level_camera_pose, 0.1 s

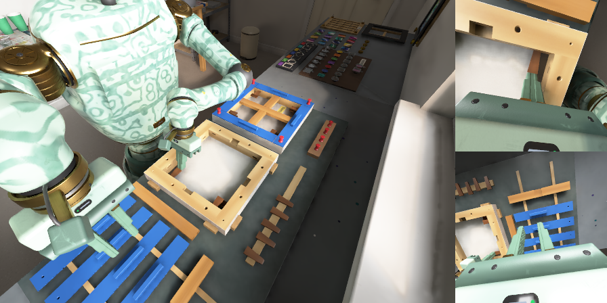R -163 326 103, 17 98 -13, -57 -1 -82, 26. L -143 527 395, -13 97 -21, -82 1 57, 0. Base. Camera 562, 1 76 65, 100 -1 0
R459581276517598487443499418026 L464632349487597479418501557000 B500500500

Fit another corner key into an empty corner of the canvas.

R459582275517598487443499418026 L461632345486597479418501557000
